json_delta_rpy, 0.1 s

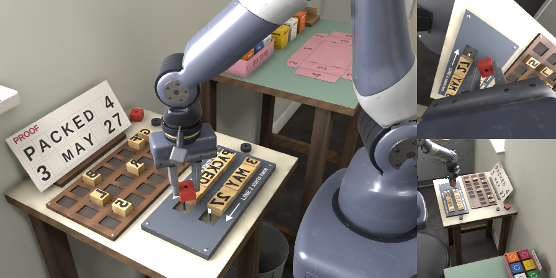R 384 155 78, 0 -1 -100, 68 73 -1, 29. Base. Camera 37 655 607, 42 -71 -57, -86 -50 -1

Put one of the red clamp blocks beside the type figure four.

{"arm": {"position": {"x": -6.2, "y": 12.4, "z": -1.2}, "rotation": {"roll": 0.2, "pitch": -0.1, "yaw": 2.4}, "grip": 0.19}}
